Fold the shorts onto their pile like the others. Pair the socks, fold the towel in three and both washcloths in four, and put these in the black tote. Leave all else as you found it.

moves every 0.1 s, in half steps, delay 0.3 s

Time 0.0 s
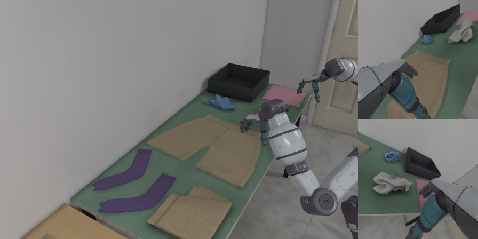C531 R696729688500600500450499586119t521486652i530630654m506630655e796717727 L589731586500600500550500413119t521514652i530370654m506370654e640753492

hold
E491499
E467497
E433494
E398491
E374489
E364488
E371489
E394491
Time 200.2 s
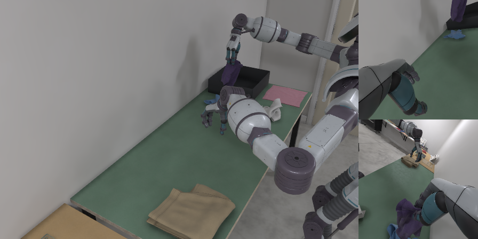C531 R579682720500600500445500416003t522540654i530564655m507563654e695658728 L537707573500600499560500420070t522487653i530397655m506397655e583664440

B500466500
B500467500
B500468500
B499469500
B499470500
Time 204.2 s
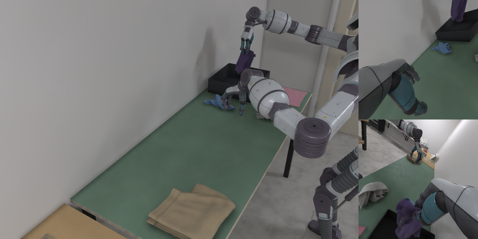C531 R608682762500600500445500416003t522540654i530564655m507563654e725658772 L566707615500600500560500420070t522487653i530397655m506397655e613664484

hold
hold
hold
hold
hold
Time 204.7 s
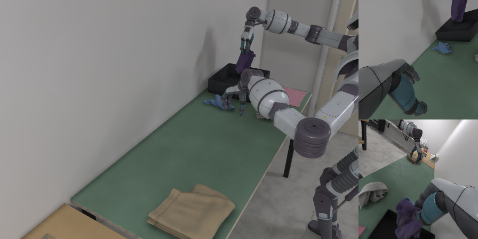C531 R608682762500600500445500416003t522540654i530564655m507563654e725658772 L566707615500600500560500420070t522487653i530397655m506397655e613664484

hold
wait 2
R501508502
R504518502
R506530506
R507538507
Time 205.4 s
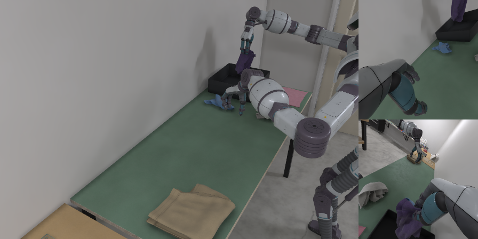C531 R608682762500600500445500416003t522540654i530564655m507563654e725658772 L566707615500600500560500420070t522487653i530397655m506397655e613664484

R508546509
R507552507
R507554507
R507554507e513516501
R508554509
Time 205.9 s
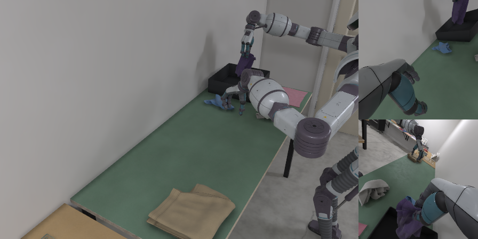C531 R609689764500600500445500416003t522540654i530564655m507563654e727661773 L566707615500600500560500420070t522487653i530397655m506397655e613664484

R505552508
R505554508
R504556507
R504556507498500501500
R505556504497500502500
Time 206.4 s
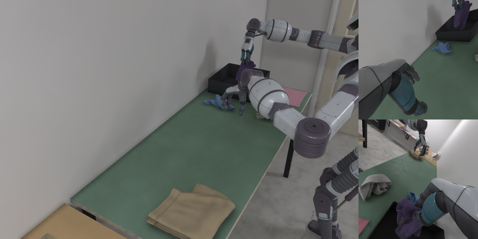C531 R611703765500600500445500416003t522540654i530564655m507563654e730666772 L566707615500600500560500420070t522487653i530397655m506397655e613664484

R504554507497500502500e512518497
R505552508497500502500
R510548515495500503500
R515548519493500504500
R517544527493500507500
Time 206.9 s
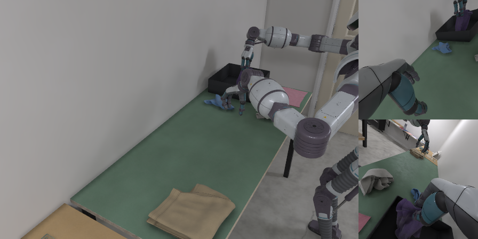C531 R612717767499600498445498416003t522540654i530564655m507563654e732673772 L566707615500600500560500420070t522487653i530397655m506397655e613664484

R521542532493500507500
R523542535492500505500
R523542535492500505500
R523542535492500505500
R524542532493500504500
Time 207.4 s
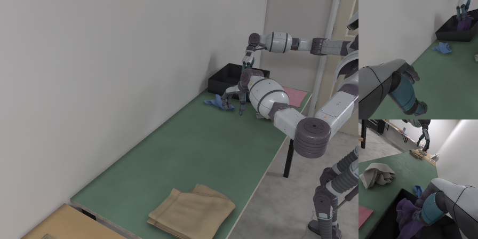C531 R616728772495600492445491417003t522540654i530564655m507563654e736678771 L566707615500600500560500420070t522487653i530397655m506397655e613664484

R524540532493500504500e508512497
R522540534492500505500e505512497
R523538535492500505500
R523542535492500505500
R523540535492500505500
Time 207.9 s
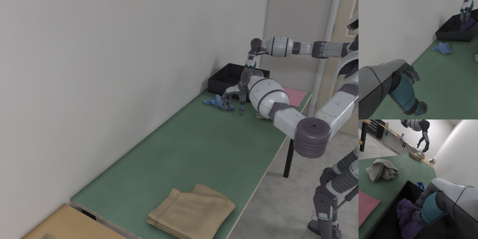C531 R621739780490598485446482418003t522540654i530564655m507563654e738683769 L566707615500600500560500420070t522487653i530397655m506397655e613664484

R523538535492500505500
R524538532493500504500
R524538532494500506500
R522532534494500506500
R520528530495500503500
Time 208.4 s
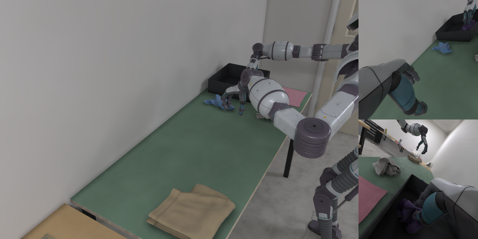C531 R627748789485596477447473420003t522540654i530564655m507563654e737688768 L566707615500600500560500420070t522487653i530397655m506397655e613664484

R515524523496500501500
R511518517497500502500
R505508508
hold
R500500500
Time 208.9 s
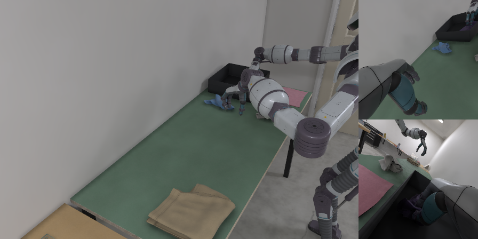C531 R632756796482594472448467421003t522541654i530564655m507563654e734691766 L566707615500600500560500420070t522487653i530397655m506397655e613664484

hold
hold
R502498503t504539484i498474488m500489494
R504496507t502525491i499488495m499500497
Rt500499498i500512500m499518500
Rt499482500i500527499m499524500
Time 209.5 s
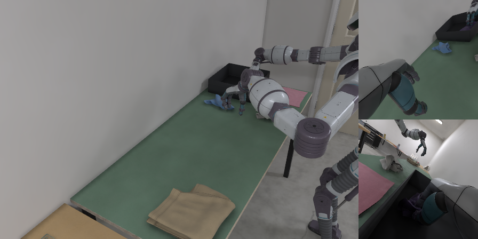C531 R632757797481594472448466421003t522541654i530564655m507563654e733692766 L566707615500600500560500420070t522487653i530397655m506397655e613664484

Rt499478500i500527498m500520500
Rt499480500i500523498m500517500
R500500500t500493499i500508499m500508500
Ri500501501
Rt500502500i500498501
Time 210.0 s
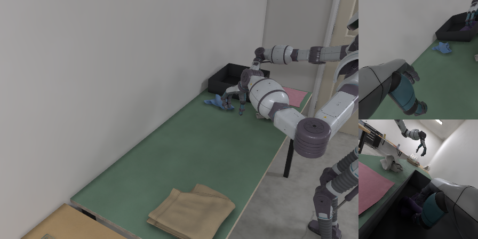C531 R633757798481594472448466421037t521529654i530586655m506585654e733691766 L566707615500600500560500420070t522487653i530397655m506397655e613664484

hold
R502494503502500499500
R505484508505500497500e508482509
R509470513508500495500
R510456515512500492500
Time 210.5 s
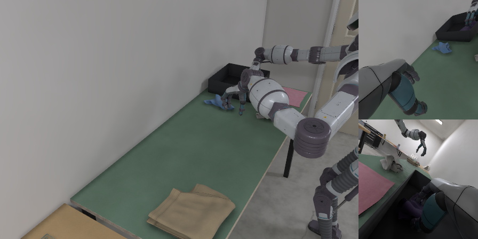C531 R633757798481594472449466421051t521522653i530594655m506593654e733691766 L566707615500600500560500420070t522487653i530397655m506397655e613664484

R508448509512500490500
R502438503512502490500
R501434497513504491500
R499432491513504491500e533460517
R500432488513502491500
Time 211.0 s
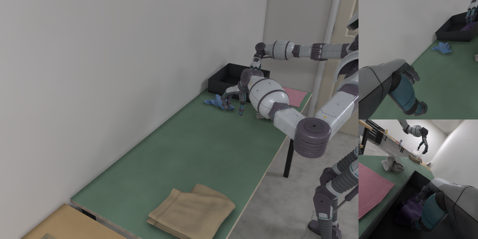C531 R635749801486597479447475419050t521523653i530593655m506593654e737685769 L566707615500600500560500420070t522487653i530397655m506397655e613664484

R498432487512502492500
R500440481509508492500
R502444477507514493500
R505446471506518494500
R508448461506520494500
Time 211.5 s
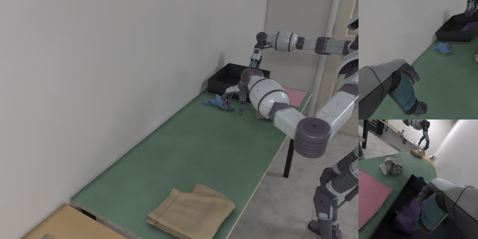C531 R635732800493599491443489418050t521523653i530593655m506593654e744676772 L566707615500600500560500420070t522487653i530397655m506397655e613664484

R509452456504520495500
R508460454505518497500e547476505
R507470460503514498500e538478504
R505478468502510499500
R504486481500506500500
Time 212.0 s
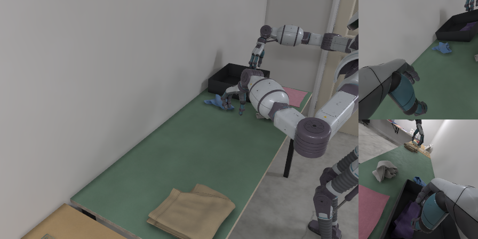C531 R637719792499600498431498427050t521523653i530593655m506593654e755671774 L566707615500600500560500420070t522487653i530397655m506397655e613664484

hold
hold
hold
hold
R506500491500504500500t500497500i500503500m500503500
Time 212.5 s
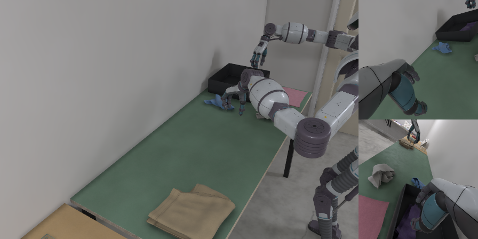C531 R638714785500600501426500433050t521523653i530593655m506593654e761667775 L566707615500600500560500420070t522487653i530397655m506397655e613664484

R514502481500510500500t500493500i500506500m500507500
R524504468500516500500t500490500i500509500m500510500
R530506454500520500500
R533508445500524500500
R534512439500526500500i500502500
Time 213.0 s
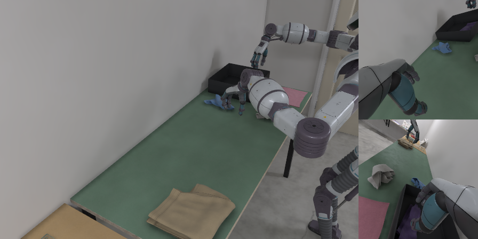C531 R639714783500600500424500435055t521520653i530596655m506596654e764667774 L566707615500600500560500420070t522487653i530397655m506397655e613664484

R531516437498526501500
R526518438498526501500
R522522438498528501500
R518522436498528501500
R515526435500526500500
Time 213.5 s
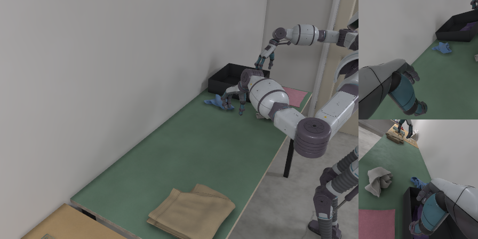C531 R647717770500600501412501453070t521513653i530603655m506603654e779664773 L566707615500600500560500420070t522487653i530397655m506397655e613664484

R511530433500526500500
R506538432500526500500e512498497
R503542431498526501500
R499540436500524500500
R498542442500520500500
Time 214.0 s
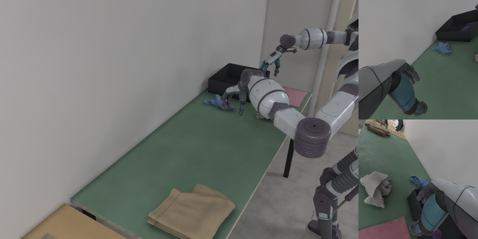C531 R652723754500600500403501475071t521513653i530603655m506603654e789662771 L566707615500600500560500420070t522487653i530397655m506397655e613664484

R496532453501516502500
R497524466500512500500
R498512482
R498506494500502500500
hold
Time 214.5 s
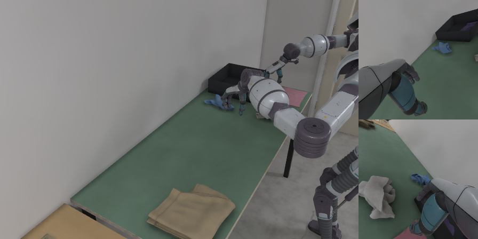C531 R652733738500600500400500494071t521513653i530603655m506603654e787665770 L566707615500600500560500420070t522487653i530397655m506397655e613664484

hold
hold
R503506493500498500500
R505514490500494500500
R510526482500490500500
R510534479500488500500
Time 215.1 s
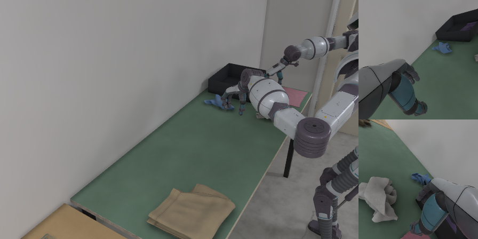C531 R651734736500600500400500497071t521513653i530603655m506603654e787667770 L566707615500600500560500420070t522487653i530397655m506397655e613664484

R512542475500486500500
R511546473500484500500
R510548475500484500500
R506550477500486500500
R506552480
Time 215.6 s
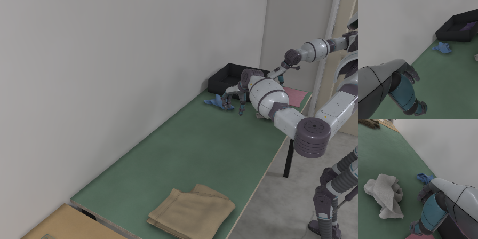C531 R653741732500600500401500489071t521513653i530603655m506603654e787669770 L566707615500600500560500420070t522487653i530397655m506397655e613664484

R505552482
R506548484e492516498
R503544486
R501536490
R500526493
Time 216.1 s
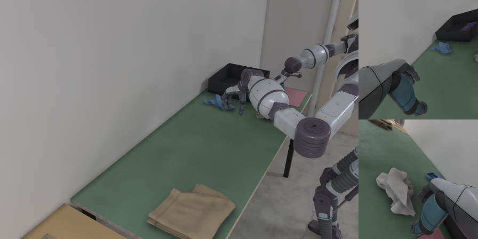C531 R655753726500600500402500480071t521513653i530603655m506603654e786674769 L566707615500600500560500420070t522487653i530397655m506397655e613664484

R501514497
hold
hold
hold
Rt500505500i500497500m500497500
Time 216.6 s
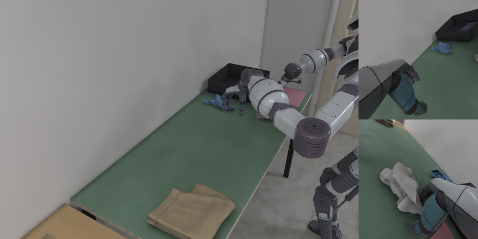C531 R656761724500600500402500480071t521513653i530603655m506603654e784677769 L566707615500600500560500420070t522487653i530397655m506397655e613664484

Rt500506500i500495500m500495500
hold
Rt500505500i500495500m500495500
Ri500495500m500495500
Rt500503500i500495500
Rt500503500i500495500m500495500
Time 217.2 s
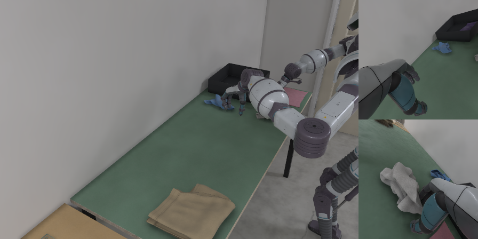C531 R656761724500600500402500480061t521518653i530599655m506599654e784677769 L566707615500600500560500420070t522487653i530397655m506397655e613664484

Rt500503500i500495500m500496500
Rt500504500i500495500m500496500
Ri500494500m500496500
Rt500504500i500494500m500496500
Rt500504500i500494500m500496500
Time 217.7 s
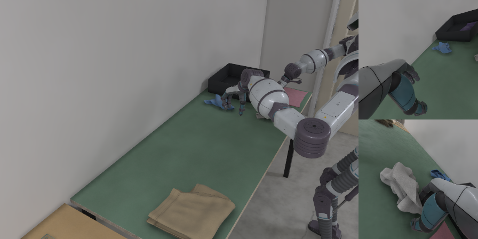C531 R656761724500600500402500480049t521522653i530591655m506592654e784677769 L566707615500600500560500420070t522487653i530397655m506397655e613664484

Rt500504500i500494500m500496500
Rt500504500i500494500m500496500
Rt500504500i500494500m500496500
Rt500504500i500494500m500496500
Rt500504500i500494499m500496500
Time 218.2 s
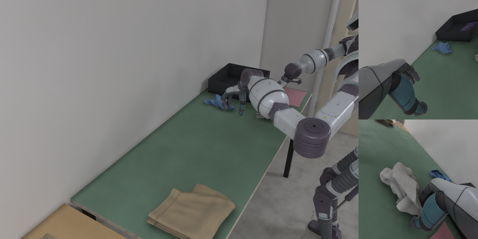C531 R656761724500600500402500480036t521528653i530582655m506586654e784677769 L566707615500600500560500420070t522487653i530397655m506397655e613664484

Rt500504500i500494499m500496500
Rt500504500i500495500m500496500
Rt500504500m500496500
Rt500504500i500496500m500496500
Rt500505500i500495500m500496500
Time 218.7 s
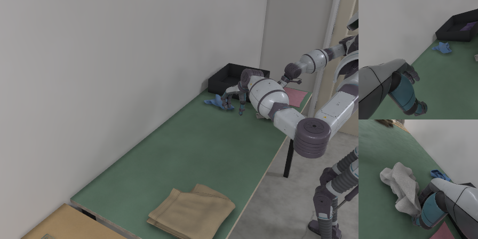C531 R656761724500600500402500480023t522533653i530573654m506580654e784677769 L566707615500600500560500420070t522487653i530397655m506397655e613664484

Rt500505500i500495500m500496500
Rt500505500i500495500m500496500
Rt500505500i500494499m500496500
Rt499505500i500494499m500496500
Rt499506500i500494499m500496500
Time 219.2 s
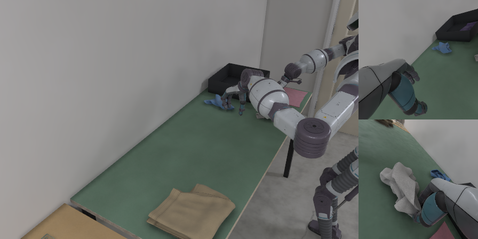C531 R656761724500600500402500480011t522539653i530568655m506574654e784677769 L566707615500600500560500420070t522487653i530397655m506397655e613664484

Rt500507499m500496500
Rt500508499i500496499m500495500
Rt501503499i499498499m500495500
Rm500495500
Rm500495500
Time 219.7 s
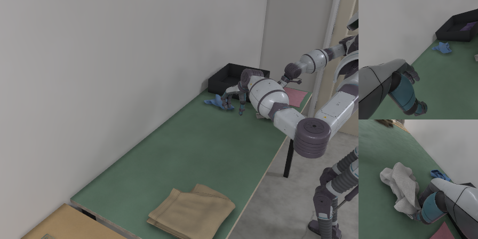C531 R656761724500600500402500480004t521543654i530565656m506568654e784677769 L566707615500600500560500420070t522487653i530397655m506397655e613664484

Rt501511497i500491497m500499499
Rt503524492i499483493m500496496
Rt505536486i499475489m500493495
Rt505538483i498473487m501491494
Rm501492495
hold
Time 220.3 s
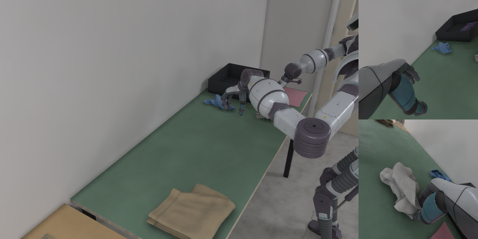C531 R656761724500600500402500480000t520545653i530565655m506563654e784677769 L566707615500600500560500420070t522487653i530397655m506397655e613664484

Rm500491496
hold
hold
Ri497473487
hold
hold
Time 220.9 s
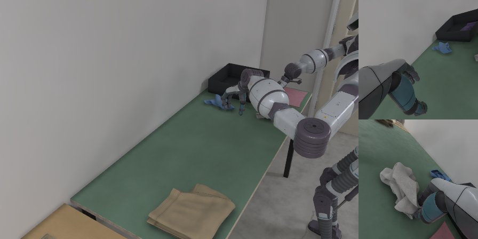C531 R656761724500600500402500480000t520548653i531564655m505561653e784677769 L566707615500600500560500420070t522487653i530397655m506397655e613664484

R500490500
R499478498
R499462498
R499452498
R498442497
R497438495
R497436495498500501500
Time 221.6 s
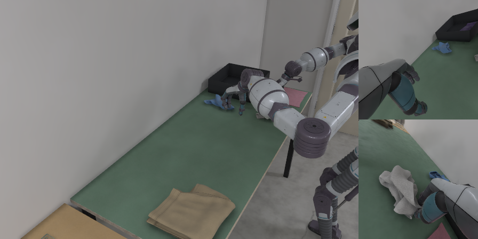C531 R656756724500600500402500480000t520548653i531564655m505561653e785675769 L566707615500600500560500420070t522487653i530397655m506397655e613664484

R496438493499500506500
R493438493498500508500
R492438488498500508500
R490438488497500507500e502478503
R487440484497498507500
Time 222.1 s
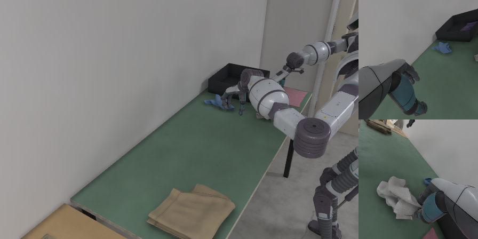C531 R655741722497600500402497480000t520548653i531564655m505561653e787670770 L566707615500600500560500420070t522487653i530397655m506397655e613664484

R485438484498500508500
R484442479498500508500
R481440479498500508500i497473487
R480442477497500507500
R479444478497500507500
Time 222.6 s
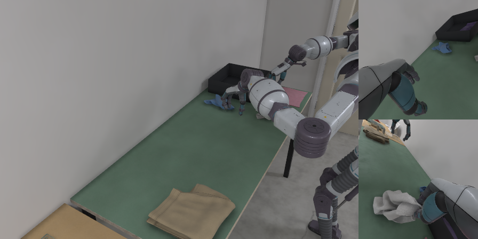C531 R652725719491600498402491480000t520548653i531564655m505561653e787666770 L566707615500600500560500420070t522487653i530397655m506397655e613664484

R480452477497500507500
R484462482499500506500
R489472486499500506500
hold
R498496497
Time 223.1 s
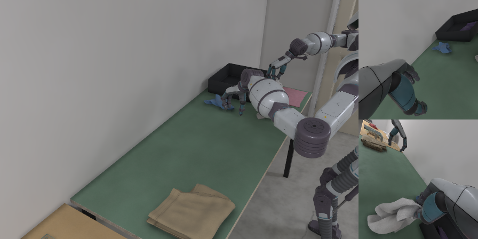C531 R646712713485599497403484480000t520548653i531564655m505561653e783666772 L566707615500600500560500420070t522487653i530397655m506397655e613664484

R500500500
hold
hold
hold
hold
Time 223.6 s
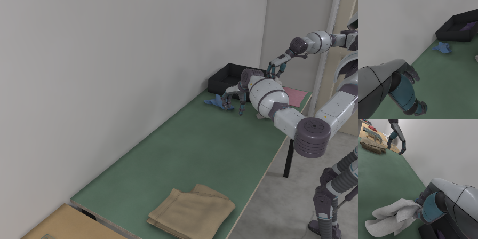C531 R645709712483598496404483480000t520548653i531564655m505561653e782666772 L566707615500600500560500420070t522487653i530397655m506397655e613664484

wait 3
R496490498499500503500
R491478494
R486462490500500507500
R482450488499500510500e486490504
R479440485498500511500e488486508
R476436485496498512500
R475434483497500514500
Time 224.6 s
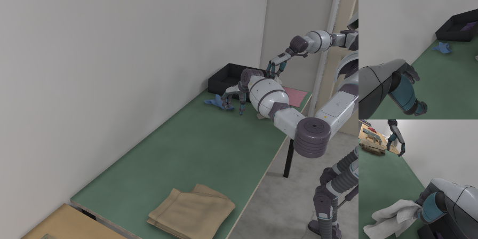C531 R644705711481598496404480480000t520548653i531564655m505561653e780666772 L566707615500600500560500420070t522487653i530397655m506397655e613664484

R475436483497500514500
R474434481497500514500
R474434481497500514500
R474436481497500514500
R472436480497500514500
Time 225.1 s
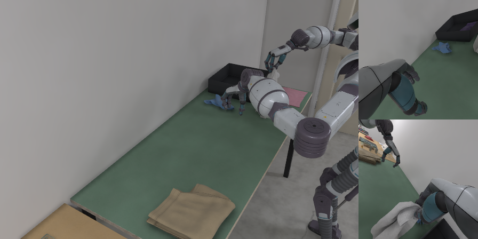C531 R638690706470595494407470481000t519548653i531564655m505561653e776664773 L566707615500600500560500420070t522487653i530397655m506397655e613664484

R472436480497500514500
R472436480497500514500e466494506
R472436480495500515500e467492505
R472436480495500515500
R474438479496500517500
